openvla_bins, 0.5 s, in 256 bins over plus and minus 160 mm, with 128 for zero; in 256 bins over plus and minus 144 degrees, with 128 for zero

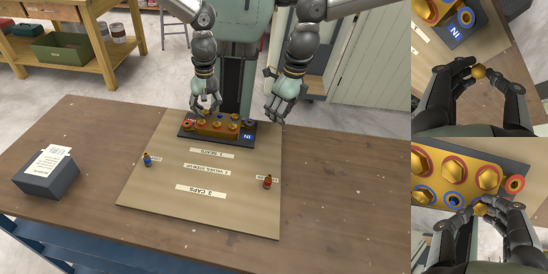R 0 -94 857, 2 70 71, -100 6 -2, 22, tips 0 -19 144, 23 12 144, 0 21 147, -23 13 144. L 237 -67 764, -4 73 68, 80 -39 46, 23, tips 0 19 145, 23 -15 145, 0 -21 147, -23 -13 145. Base. Camera 618, -2 -70 -71

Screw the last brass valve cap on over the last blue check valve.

128 129 127 129 167 168 15 128 128 128 128 128 128 128 127 127 128 127 128 128 128 128 128 128 128 16 128 128 128 128 128 128 128 128 128 128 128 128 128 128 128
